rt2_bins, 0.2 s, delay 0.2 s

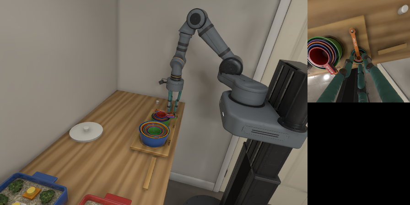R 403 -191 75, -1 0 -100, 50 -87 0, 32. Base. Camera 315 812 608, 18 -88 -45, -97 -24 9

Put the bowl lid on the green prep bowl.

0 154 149 141 127 123 175 161 128 128 128
